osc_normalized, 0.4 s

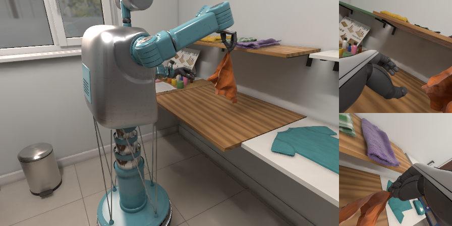R 584 -119 1163, 16 -13 -98, 77 -61 21, 0, tips 14 46 124, 22 50 126, 4 47 124. L 477 58 993, 70 -59 -40, -68 -73 -12, 45, tips 15 -17 124, 21 -77 125, 4 -77 125. Base. Camera -279 -979 1328, 45 79 -41, 87 -50 -2

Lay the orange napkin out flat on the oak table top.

[0.031, -0.010, -0.005, 0.000, 0.001, -0.041, 1.00, 0.000, 0.000, 0.000, 0.000, 0.000, 0.000, 0.000, 0.000, 0.000, 0.014, -0.039, 0.011, -0.256, -0.039, 0.052, 0.06, 0.000, 0.000, 0.000, 0.000, 0.000, 0.000, 0.000, 0.000, 0.000, 0.000, 0.000, 0.000]
